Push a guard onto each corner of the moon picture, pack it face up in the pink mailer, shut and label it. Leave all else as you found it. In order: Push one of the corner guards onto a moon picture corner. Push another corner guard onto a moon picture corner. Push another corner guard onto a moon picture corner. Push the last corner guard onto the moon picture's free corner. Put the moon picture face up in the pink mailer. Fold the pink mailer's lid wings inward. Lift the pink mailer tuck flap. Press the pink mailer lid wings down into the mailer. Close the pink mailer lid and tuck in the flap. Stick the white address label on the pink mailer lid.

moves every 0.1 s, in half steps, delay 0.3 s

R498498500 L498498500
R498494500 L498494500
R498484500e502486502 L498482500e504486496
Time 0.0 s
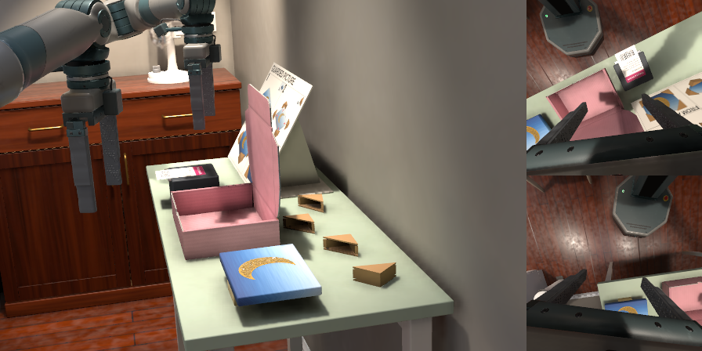C516 R429592539500600500509500600128e398538462 L460593670500600500509500600128e408537736

R498468500e502470500 L498466498e504468496
R496450500e502454500 L498448498e504450496
R496436500e502444502 L496434498e504442496
R496430500e502440502 L496430500e502440496
R498434500e502444502 L498434500e502444496
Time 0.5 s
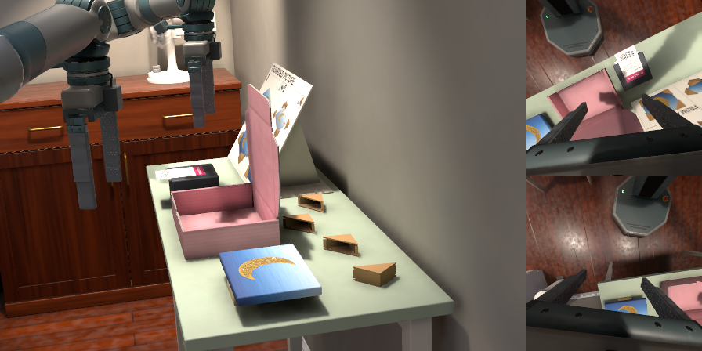C516 R429589539500600500509500600128e398534462 L460589670500600500509500600128e408533736

R498444500e502450502 L498446500e504450496
R498450498e502454500 L498450500e504452496
R498450498e502450500 L498448500e504450496
R498446498e502448500 L498444500e504446498
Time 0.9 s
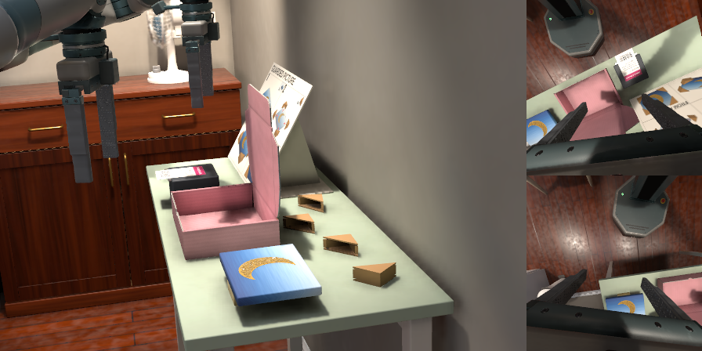C516 R429578540500600500509500600128e398524462 L460578670500600500509500600128e408523736

R498442500e502444502 L498440500e502444498
R498444500e502448502 L496444500e504448496
R498456500e502456500 L498456500e504454498
R498472500e502470500 L498474500e504468498
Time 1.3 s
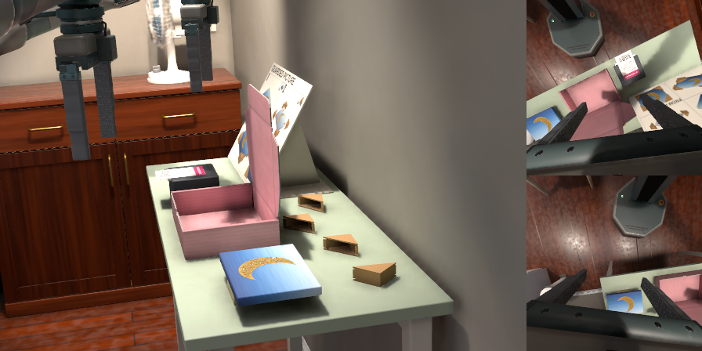C516 R429569539500600500509500600128e398515462 L460570670500600500509500600128e408514736

hold
hold
R498498500
hold
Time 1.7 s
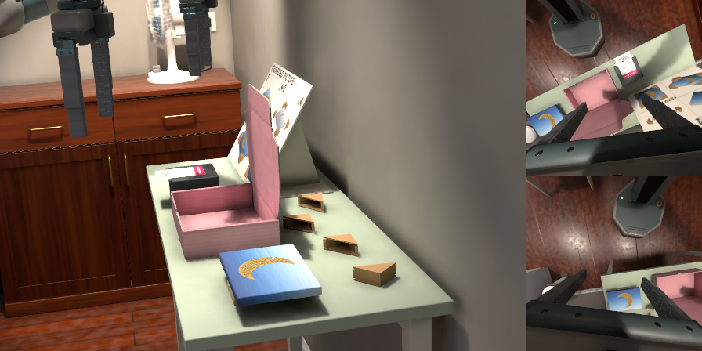C516 R429563539500600500509500600128e398509462 L460563670500600500509500600128e408508736

L496496498
hold
B502501500
B510505502
B522510506
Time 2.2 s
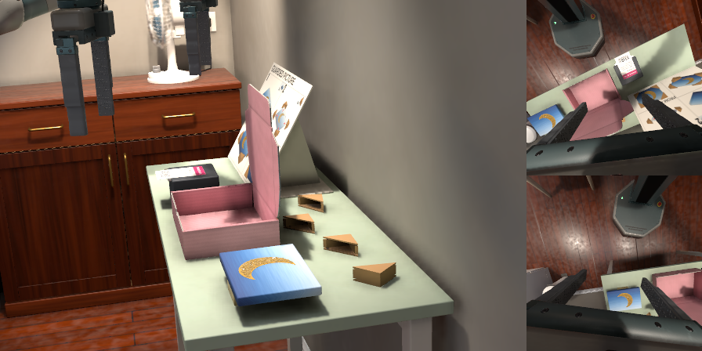C516 R429563539500600500509500600128e398509462 L460563670500600500509500600128e408508736

B534516509
B541519510
B543521510
B540519510
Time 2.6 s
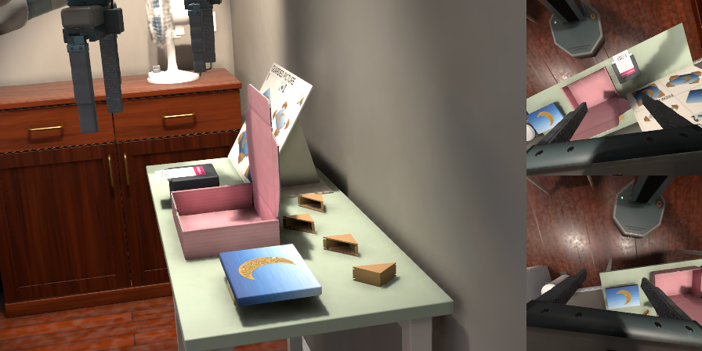C516 R438562543500600500508500600128e408509466 L466562675500600500508500600128e415508740

B533515508
B521510505
hold
hold
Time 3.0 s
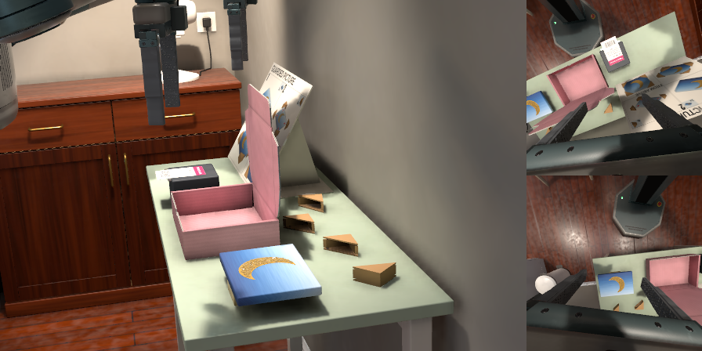C516 R458563555499600500505500600128e429508475 L484564687499600500505500600128e428508750

hold
hold
hold
hold
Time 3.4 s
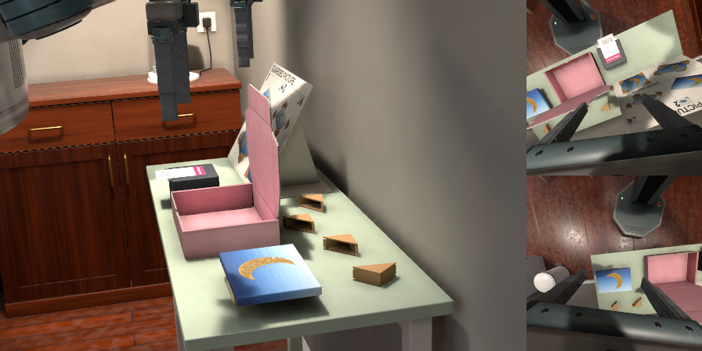C516 R459562555500600500505500600128e431508476 L483562687500600500505500600128e429508751

hold
hold
hold
hold
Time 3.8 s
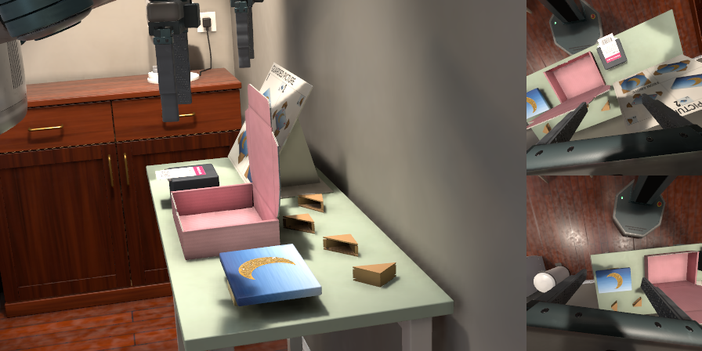C516 R460563556500600500505500600128e432509477 L485564688499600500504500600128e430508751

hold
R504502501500502500500 L501502496500498500500
R522518503500512500500 L512512483498488502500
R548538506500524500497 L525526465496478503497
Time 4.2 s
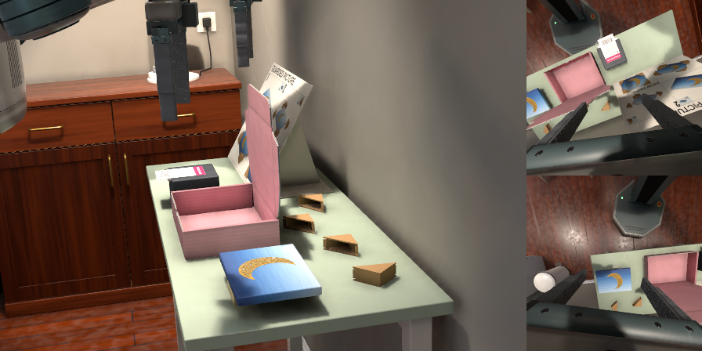C516 R460563555500600500505500600128e432508476 L484563687500600500504500600128e429508751

R574560508500536500500 L539540447493466507500
R593572510500544498496 L549552436491460509496
R602580509500548498500 L554558430491456509500
R603580512500550498496e541538544 L552560430493456509496
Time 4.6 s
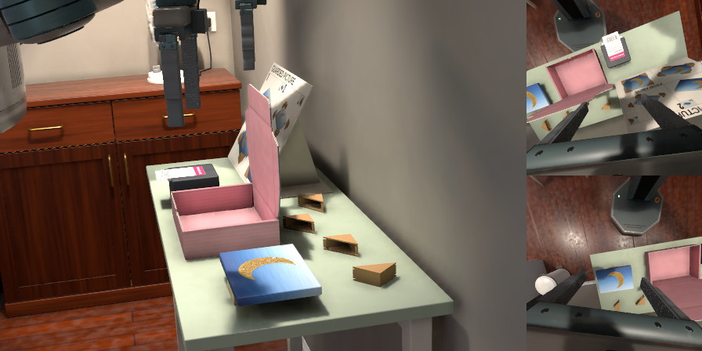C516 R466568557499600500516500599125e435511479 L488567683498600498494502600125e434509748

R601582511500550498500 L548562430493456509500
R601582513498550498496 L544566429493458507496e554532441
R601582511499550496500 L540572429493462507500e550534442
R603582512499552496496 L538578428495464507496e548538440
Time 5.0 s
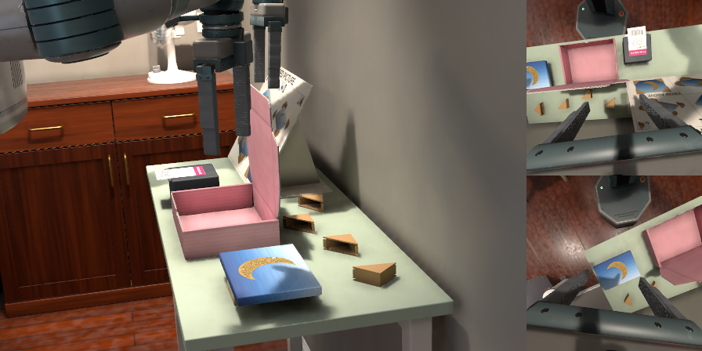C516 R484582558499600500543500590117e441518485 L497577671493599492469505595117e443513739

R603582512501552496500 L533584430495468507500e544544441
R603582514500552498497 L529588429495470507497e545550437
R601584513500552498500 L523592430495472507500e540554439
R601582513501552496500 L517594430497472508500
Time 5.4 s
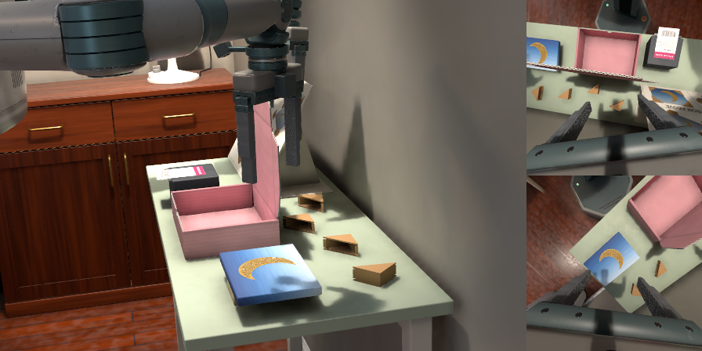C516 R501595561499600500567501574109e448525494 L504590659489599487449506586109e451519729

R601582513499552496500 L513596431497472508500
R601582513499552496496 L511594429497472508496
R599580513499550496500 L507592432497474508500
R593580512501550496500 L504590436497474508500
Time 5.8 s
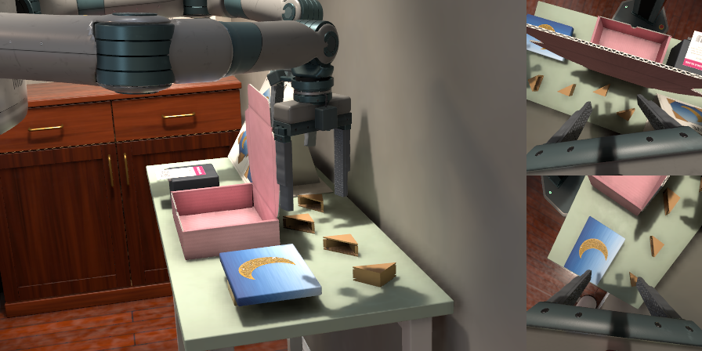C516 R518610563498600500586501551106e454533507 L508606648487598483435504576106e457528719

R577574510501544496500 L501582446497476508500e515552449
R558566508498538498500 L498572457497478506500e514544455
R536548505498526498500 L497552473499484504500
R518528502499516496500 L498532486
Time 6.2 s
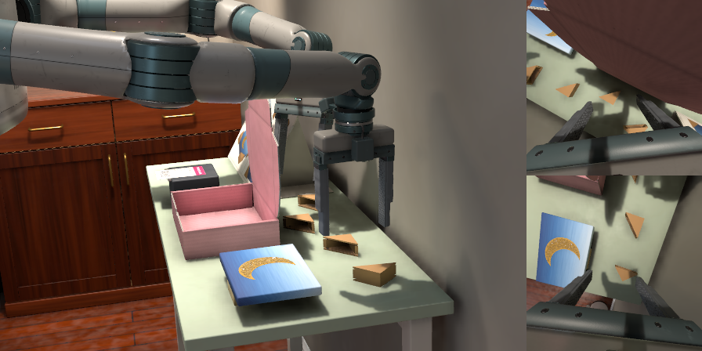C516 R536625565499600500598501522102e460542526 L509623636484596479423501564102e461538710

R506512501 L497514494
hold
R498498498
R498496500500500500500
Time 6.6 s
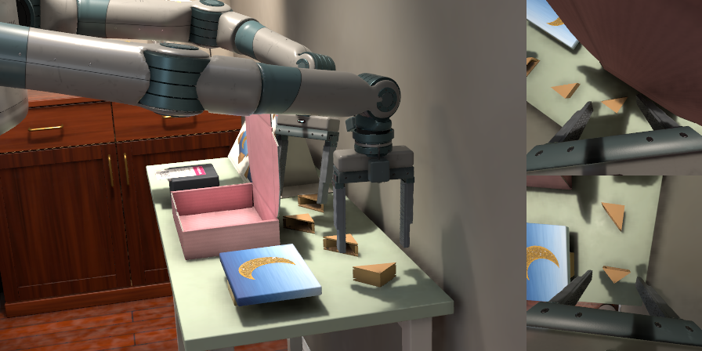C516 R540631566500600500599500512102e461546535 L509629633484596478420500560102e462542707

hold
hold
hold
hold
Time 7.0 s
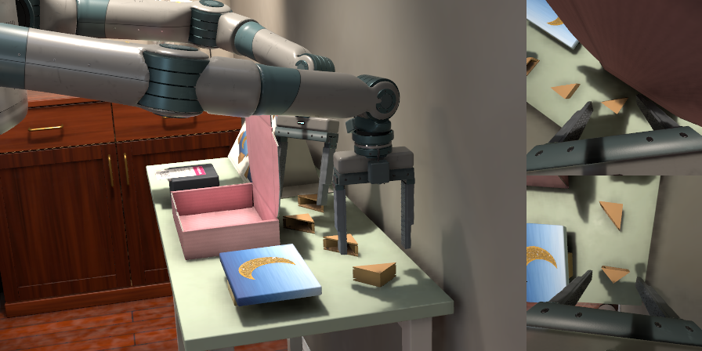C516 R540631566500600500599500512102e461546536 L509629633484596478420500560102e462542707

hold
R492496497
L496496499
R492494497
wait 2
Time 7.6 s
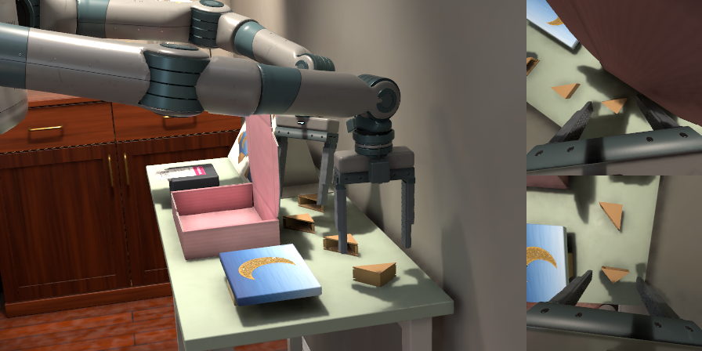C516 R540630566500600500599500512102e461546535 L509629633484596478420500560102e462542707

hold
R498518502 L500516500498496500500
R499538504 L500536500498494500500
R499554504 L500552502
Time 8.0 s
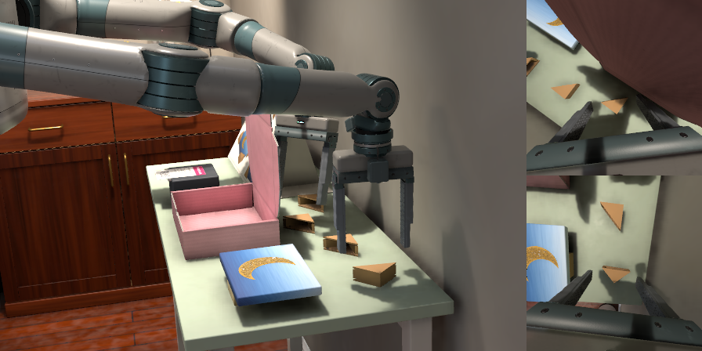C516 R539630565500600500599500512102e461546535 L509629633484596478420500560102e462542707

R500556502 L500554502
R498552502 L500552500500498500500
R496546499 L500546500
R494530499 L496532499
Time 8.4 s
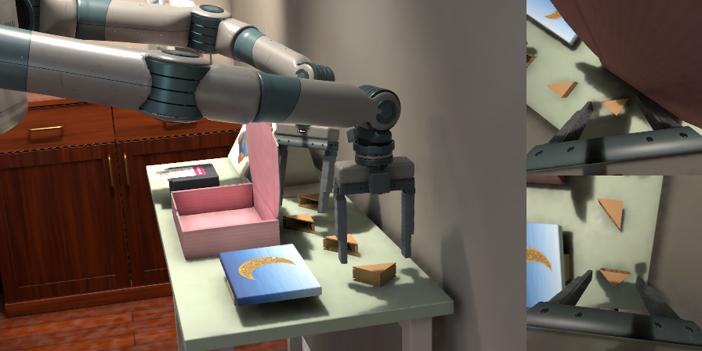C516 R540638566499600500599501512102e461550540 L509636634484596477418500558102e461546706

R494514499
R494502499
R492498499500502498460 L498498500500500500460
R494496499500502498460 L498498500500500500460
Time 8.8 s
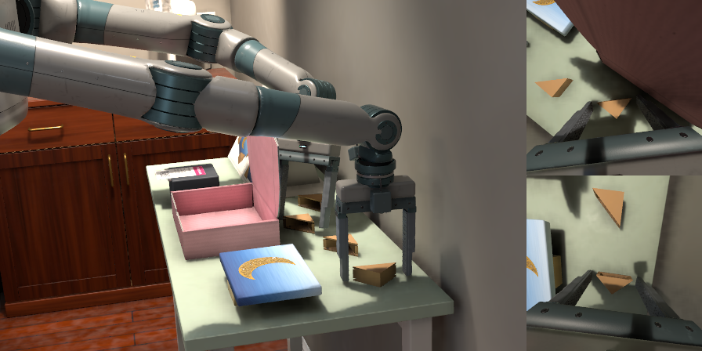C516 R540644566500600500599500512102e460554545 L509643634484596477418500557102e461550705

R494496497500500500460 L498498500500500500460
R494496499500500500490 L498498498500500500490
R494496499500500500490 L498498500500500500490
R492498499500500500490 L498498500500500500490
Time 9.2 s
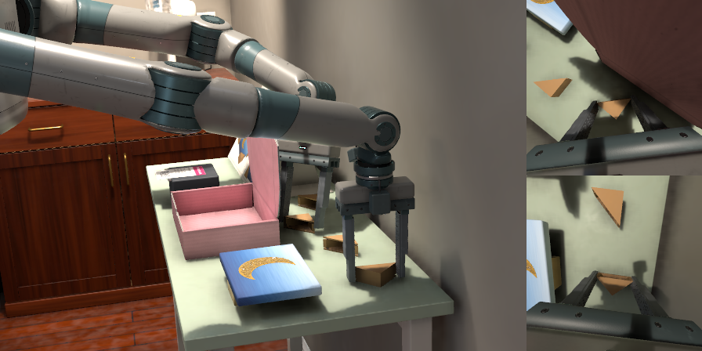C516 R540644566500600500599500512077e460554544 L509643634484596477418500557077e461550705

hold
hold
R494496499
hold
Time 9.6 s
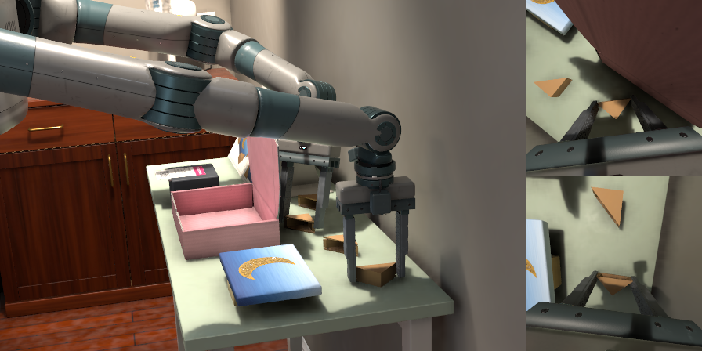C516 R540644566500600500599500512076e460554545 L510643634484596477418500557076e461550705

hold
hold
hold
hold
hold
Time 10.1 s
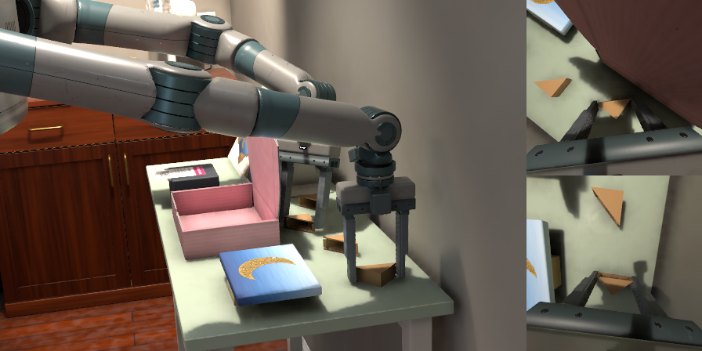C516 R540644566500600500599500512076e460554545 L510643634484596477418500557076e461550705

R492496499
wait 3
R492466499 L498468500
R492440499 L498436498500504498500e505462505
R492434497500498498500 L499396494497520494500e507442511
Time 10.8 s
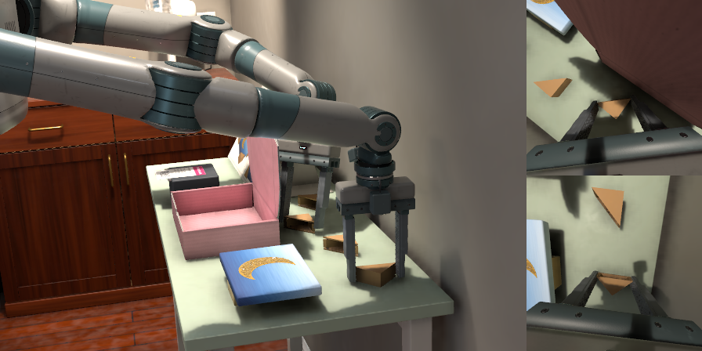C516 R540644566500600500599500512076e460554544 L509643634484596477418500557076e461550705

R493450495502496500500 L499374490496538487500e507434511
R491472493502494500500 L502366482492558483500e508434503
R491480491500492500500 L505368474493572479500
R489486489500492500500 L506380467491580477500
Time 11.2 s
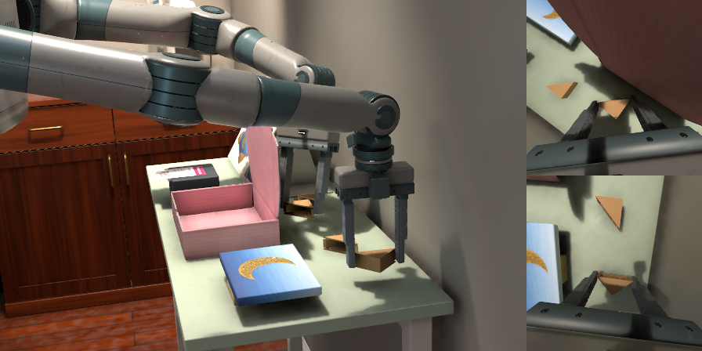C516 R540636566500600500599500513076e461549537 L510629633485596477423504564076e461542707

R488488486500490500500 L505390460491582475500
R488490484500490500500 L503402458493582475500
R488490484500490500500 L502410456493582475500e512460469
R486492482500490500500 L500418454495582475500e511460465
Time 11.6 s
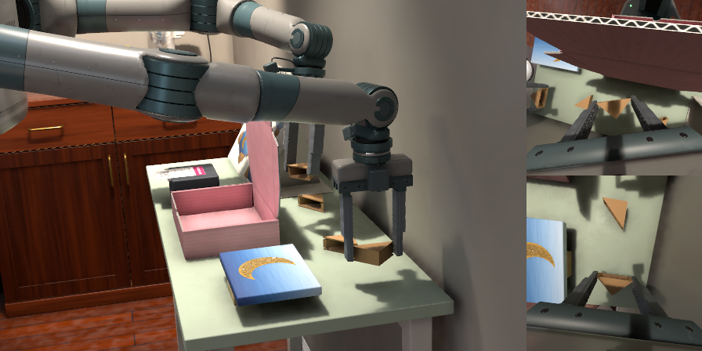C516 R539633564500600500598500517076e460548533 L511609628488597478459516590076e463532707

R486492482500490500500 L498426453495584475500e511462463
R484494482502490500500 L494432451495584475500
R485492478500490500500 L490438452495584475500
R485492478500488500500 L484444452497584475500
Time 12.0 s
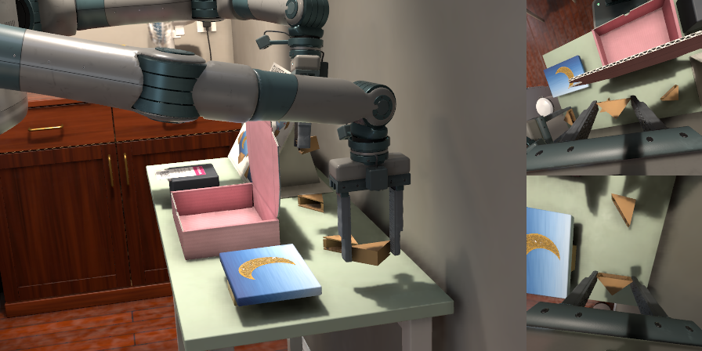C516 R537632562500600500597500523076e460547529 L511595621492597479508521597076e464525702

R483492478500486500500 L480450451499582474500
R483492476500486500500 L474456450499582476500
R481492475500486500500 L468464451499584476500e506482473
R482492471500486500500 L460472452501584476500
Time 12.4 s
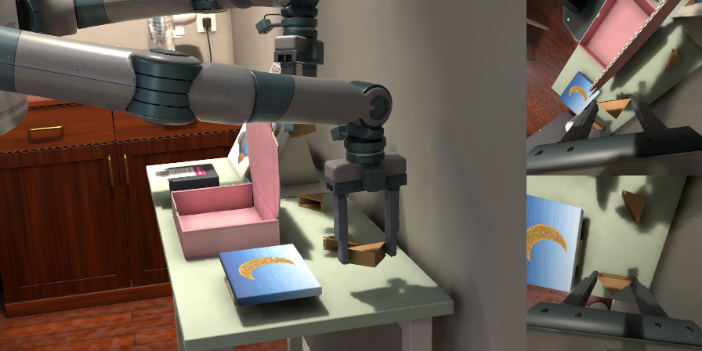C516 R535632558500600500595500530076e458546523 L510585613497598480556519581076e465521698

R480492471500484502500 L456480454501584476500
R480492471500484502500 L449492457503584476500
R478492471500482500500 L445502458503584476500
R480492469500482500500 L440512462505584476500
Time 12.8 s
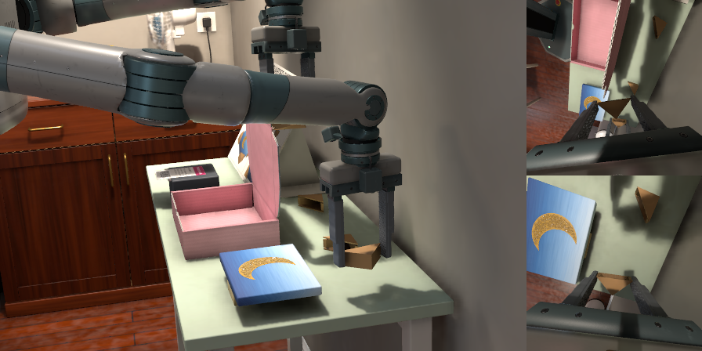C516 R532631553500600500592500539076e457545517 L503580603502598481592506539076e466518694

R478492471502482500500 L438520466505584478500e504508482
R480492471502482500500 L436530467507584479500e504510482
R479492473500480500500 L435536469507584479500e504514482
R479492473500480500500 L437544474507584479500e504518482
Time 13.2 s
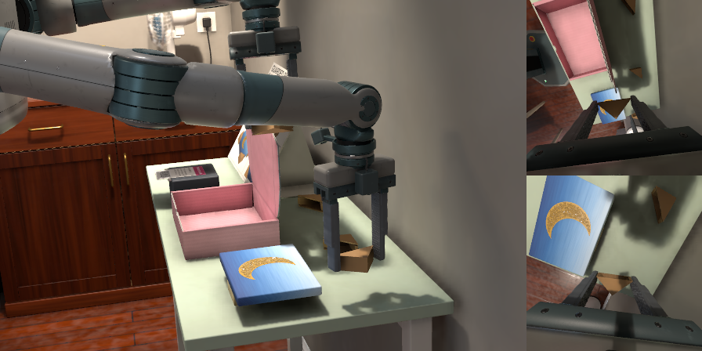C516 R529630548500600500587500549076e454544510 L494582597506598482599492491076e467518691

R481494473500480500500 L439548476509584477500e504520482
R481494473500480500500 L440552480509582479500
R481494475500480502500 L440556480511582479500
R481496477500480502500 L442560480511582479500
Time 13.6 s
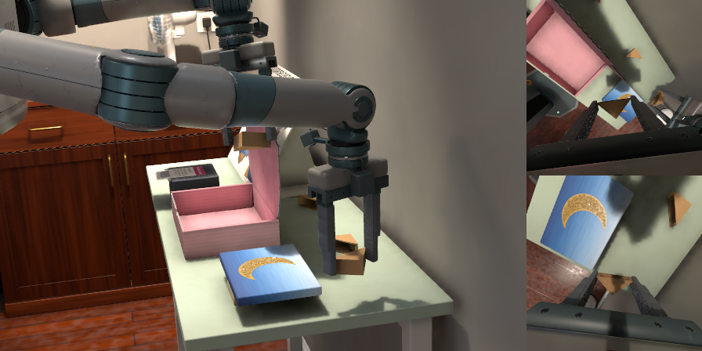C516 R526629543500600500582500557076e452544504 L485589593510598483585483450076e467520689

R483496480500480500500 L444564483511584477500
R483498480500480500500 L448566483513584478500
R483498480500480500500 L449568485515584480500
R484498482500480500500 L454570484515582480500e505520462
